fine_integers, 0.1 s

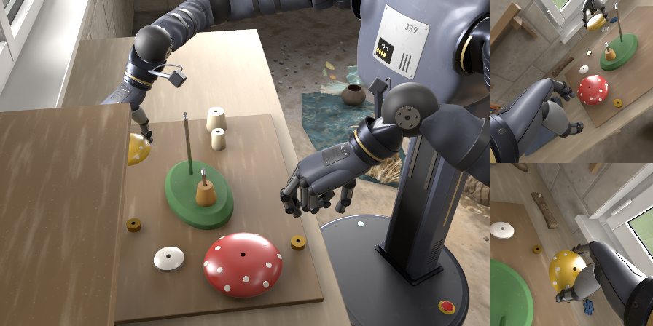R 662 -177 140, 0 0 -100, 98 21 0, 91, tips 15 -5 124, 24 102 125, 5 100 126, -10 42 56, -22 42 51. L 471 220 214, 0 0 -100, -86 50 0, 54, tips 15 -12 124, 23 -81 125, 6 -81 126, -10 -40 66, -21 -39 59. Base. Camera 859 674 793, -38 -67 -64, -87 50 -1
66189,-17728,14040,19698,24458,-19,9092,1519,-458,12430,2419,10225,12498,533,10042,12554,-995,4225,5609,-2179,4165,5100,47096,21988,21441,15623,-27214,15,5417,1514,-1216,12400,2344,-8123,12528,617,-8144,12552,-983,-4027,6588,-2105,-3942,5921,0,0,0

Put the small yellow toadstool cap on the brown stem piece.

64621,-12977,15722,18943,25049,-21,7620,1710,3452,12323,2231,7971,12793,607,8240,12527,-1041,4175,5671,-2108,4082,5167,47044,21990,21463,15623,-27216,29,5474,1484,-1190,12396,2342,-8173,12529,564,-8210,12548,-989,-4052,6519,-2152,-3942,5858,2,0,0
